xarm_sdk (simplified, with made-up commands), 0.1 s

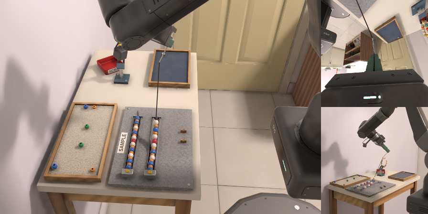R 477 -154 226, -41 -58 -70, 82 -58 1, 1. Base. Camera 443 575 637, 6 -75 -66, -100 -7 0
arm.set_servo_cartesian([477.4, -154.0, 225.6, 179.5, 45.4, 54.4])
arm.set_gripper_position(10)
base.move(0.0, 0.0, 0.0)

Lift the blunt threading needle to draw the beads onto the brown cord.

arm.set_servo_cartesian([472.9, -179.4, 181.7, 179.2, 38.8, 43.6])
arm.set_gripper_position(0)
